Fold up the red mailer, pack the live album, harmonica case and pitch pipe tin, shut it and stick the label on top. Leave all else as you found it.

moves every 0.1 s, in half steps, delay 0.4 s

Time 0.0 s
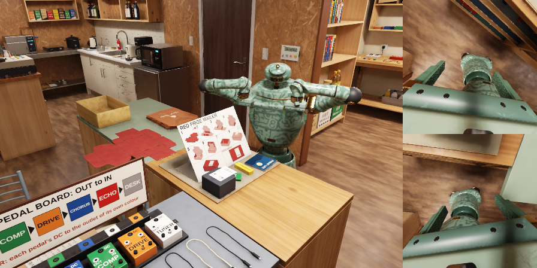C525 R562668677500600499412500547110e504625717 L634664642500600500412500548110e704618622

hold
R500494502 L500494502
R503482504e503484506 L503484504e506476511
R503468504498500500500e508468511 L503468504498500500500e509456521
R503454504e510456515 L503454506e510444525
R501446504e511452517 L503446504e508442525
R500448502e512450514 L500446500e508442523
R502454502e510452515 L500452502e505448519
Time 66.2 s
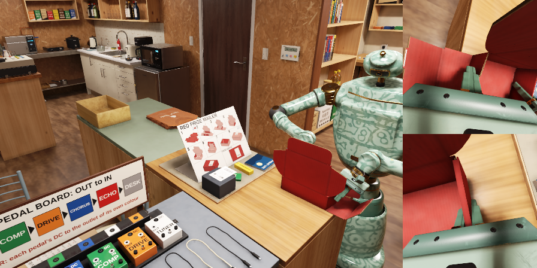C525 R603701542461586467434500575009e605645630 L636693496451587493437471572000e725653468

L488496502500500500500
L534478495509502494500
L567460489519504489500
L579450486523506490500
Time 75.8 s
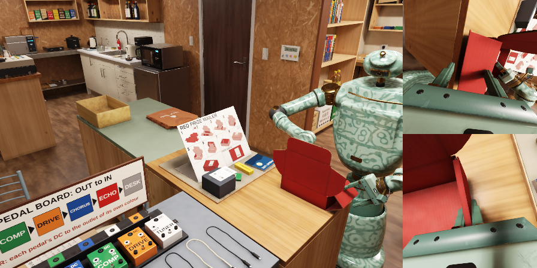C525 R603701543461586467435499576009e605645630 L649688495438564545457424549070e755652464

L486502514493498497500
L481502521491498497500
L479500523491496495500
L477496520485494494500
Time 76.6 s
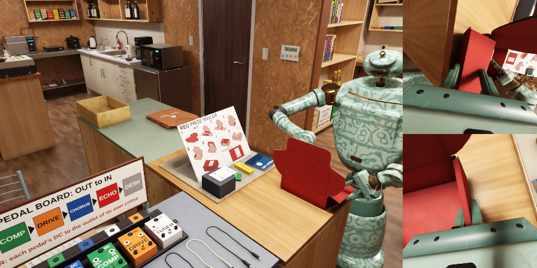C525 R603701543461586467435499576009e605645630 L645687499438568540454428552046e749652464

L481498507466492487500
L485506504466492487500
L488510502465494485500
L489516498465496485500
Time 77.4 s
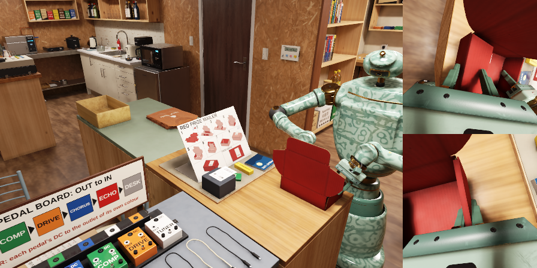C525 R603701543461586468435499576009e605645629 L638686504449586502439462570046e728649465

L489532496467498495500
L493522497479498497500
hold
L500500498498500500500
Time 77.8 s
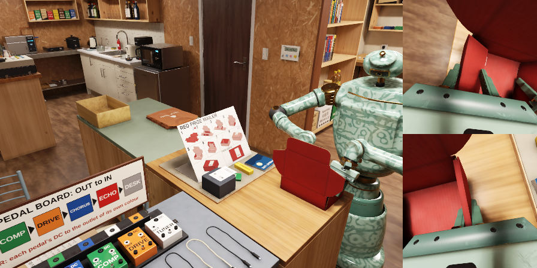C525 R603701543461586467435499576009e605645629 L636691503458588480435486575046e717648470

L500500500
L500500500500500500490
L505500495500500500490
L508500489500500500490
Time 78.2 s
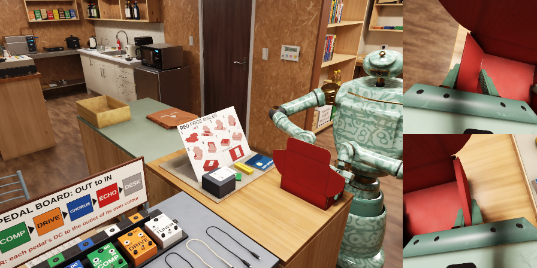C525 R603701543461586467435499576009e605645630 L635695503460585465434500575046e711650473

L510500486500500500490
L512500484500500498465
hold
hold
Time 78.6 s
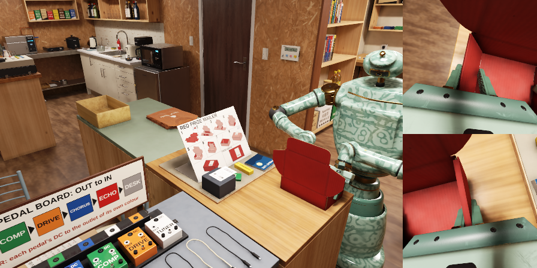C525 R603701543461586467435499576009e605645630 L636695502460585465434500575035e713650473

hold
hold
hold
L500510500498498500508
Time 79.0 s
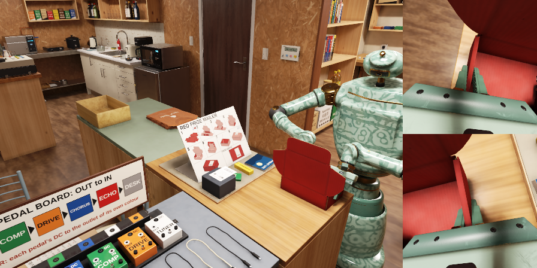C525 R603701543461586467435499576009e605645630 L638695500460585466435500576012e715649471

L498520502
L498528502500500498508
L498536502
L498538502502500498508
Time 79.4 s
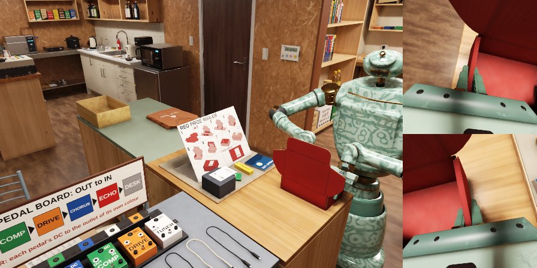C525 R603701543461586467435499576009e605645630 L638695500460585466435500576011e715649471

L499536504
L498528502500500500508
hold
hold
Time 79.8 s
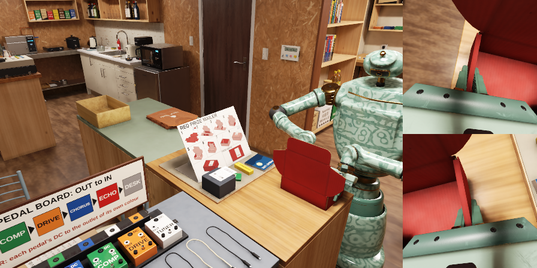C525 R603701543461586467435499576009e605645630 L638699500460585465434500575013e715651472

hold
hold
L496512501498500502490
L496504501
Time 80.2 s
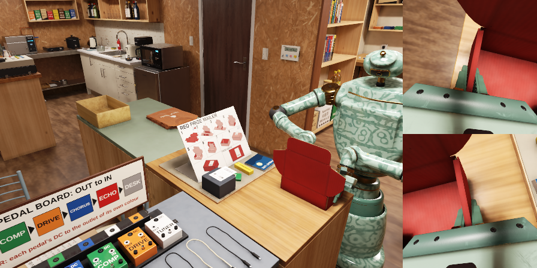C525 R603701543461586467435499576009e605645630 L638700500461586466434500575013e715652472

L494502503497502505495
hold
hold
R500510498
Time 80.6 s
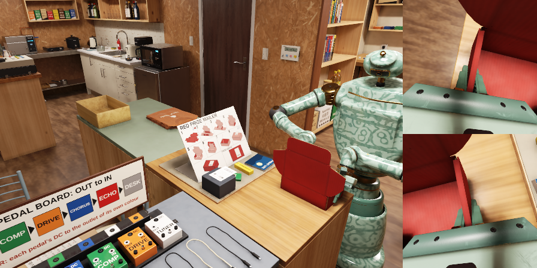C525 R603701543461586467435499576009e605645630 L638700500462586466434500575009e715652472

hold
hold
L496512503498500502508
L498522500
L498522500
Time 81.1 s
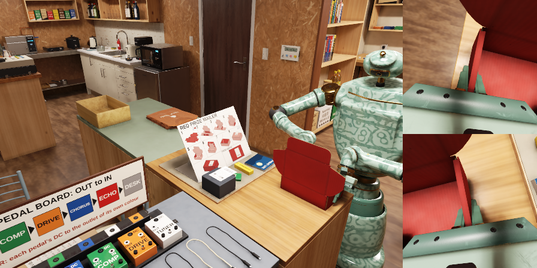C525 R603701543460586467435499576009e605645630 L638700500461586466434500575009e715652472

L498522500498500502508
hold
hold
hold
R494510503504498510535 L503518495489500496534
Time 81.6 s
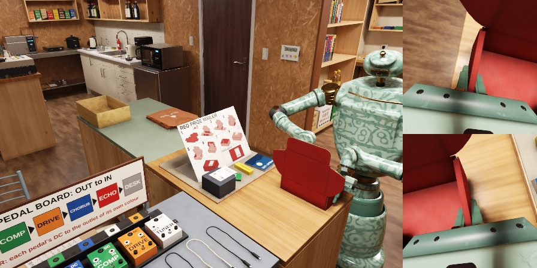C525 R603701543461586467435499576009e605645630 L638700500461586466434500575010e716652472

R491510507511498517500 L509514491482500489500
R488510512515498520500 L510512486477500485500
R488512512517500520500 L510510486475500486500
R489518510510500515500 L506514489
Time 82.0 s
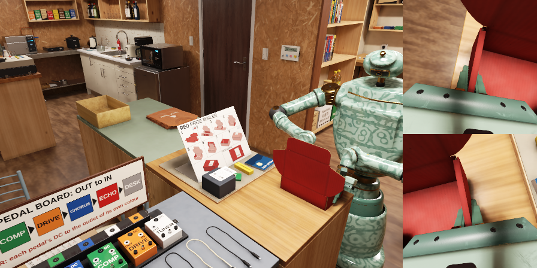C525 R603701543460586468435499576014e605645629 L638700500461586466434500575024e715652473

R493522507 L503520493
R497524505 L501522496
hold
L501522496
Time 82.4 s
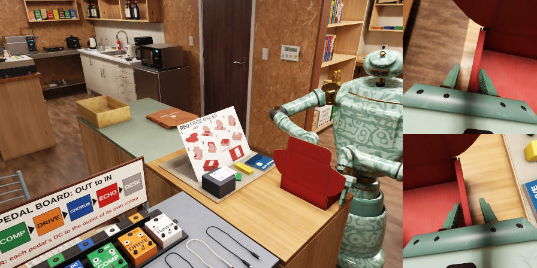C525 R601701545451584477436483575044e605645625 L640700498471584455435517574044e710651475

R496522503 L501522496
hold
hold
hold
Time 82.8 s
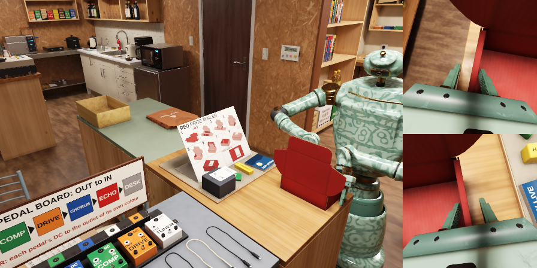C525 R601701545451584478436482574044e605645624 L640700498472585455435518574044e710651475

R501478496493500493500e494482511 L496478503507500505500
R508436489489500480500e486458516 L489434508520500509500
R510400484486500478500e482444517 L485398510524498512500
R511398494493500479500 L491398520523498506500
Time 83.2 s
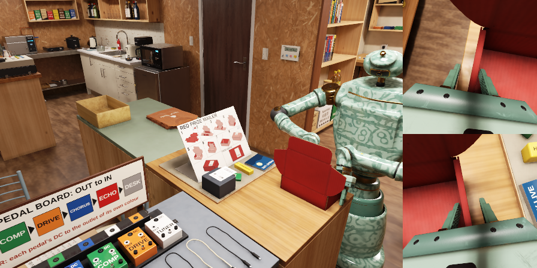C525 R601701545451584478436482574044e605645624 L640700498472585455435518574044e710651475

R499418518501498484500 L487418534518498501500
R485442545509496491500 L482442553516498498500
R475468573512496498500 L478468580514496498500
R468484592514496502500 L475484599512494498500
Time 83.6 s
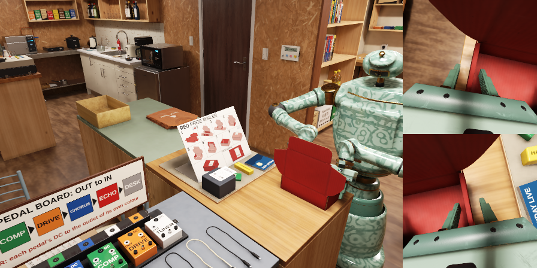C525 R603687543463589473435496576044e602635627 L638686500468589468434504575044e711643470

R466496603514496502500 L475494609512494500500
R462498603514494502500 L473496610512496500500
R464498603517494503500 L473498610512496502500e443498564
R464498603517496503500 L475498609512496502500e446502569
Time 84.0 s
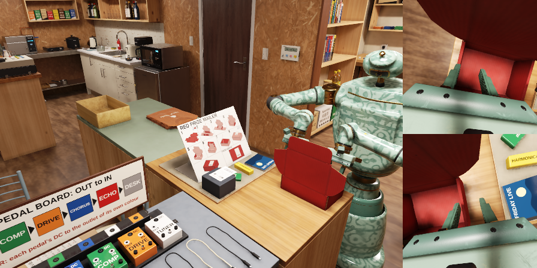C525 R599676554469592478433495574044e601628638 L634676513470593477433496574044e700636476

R464498603517496503500 L475498609514494502500e450504571
R467498596514496502500 L476496603512494500500e456502570
R479498562 L484496565508498501500e473500547
R494498523504498501500 L496498525
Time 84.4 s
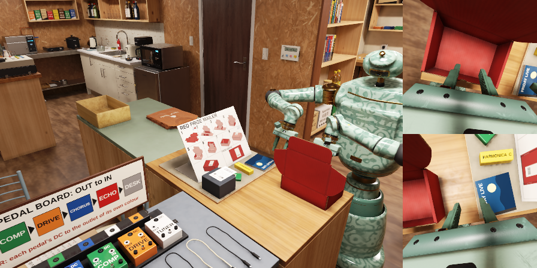C525 R592676575468594487430486570044e605625657 L628675536470594484430490570044e688634489

hold
hold
L500500500
hold
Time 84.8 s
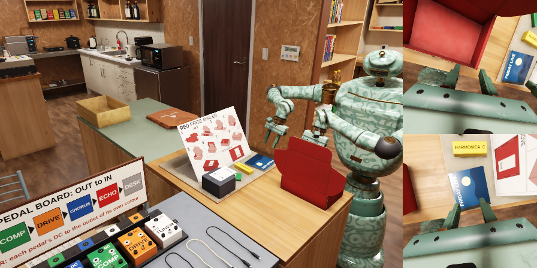C525 R586675592467594493429480567044e609623667 L624674553471595490428485567044e681634499

hold
R502500500
hold
R500500502
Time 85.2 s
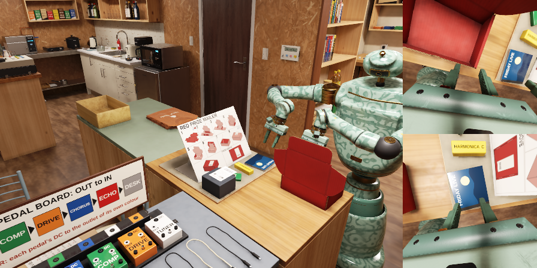C525 R586675591467594493428479567044e609623667 L625674553470595490428485568044e682634499

hold
hold
B501497500
B506487501
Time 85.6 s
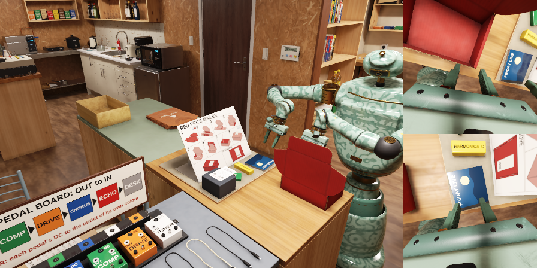C525 R586675591466594494428479567044e609623667 L625674553470595490428485568044e682634499

B512474502
B517462503
B520455503
B520454503
B518460503
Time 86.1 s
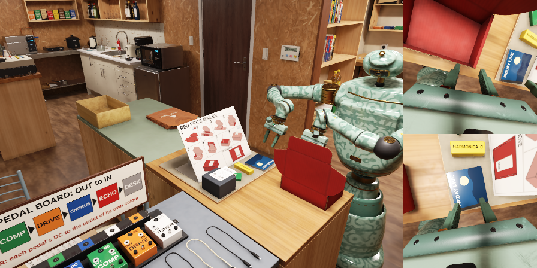C525 R584675593466594494428479566044e604623669 L622674554470595490428484568044e677634501

B513470502
B507484501
hold
hold
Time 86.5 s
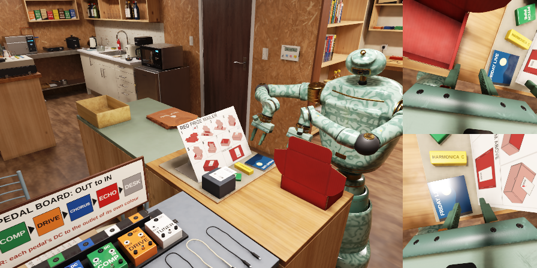C525 R567675601467594493428479566044e590623676 L606674563470595490427485567044e664634509

hold
hold
hold
hold
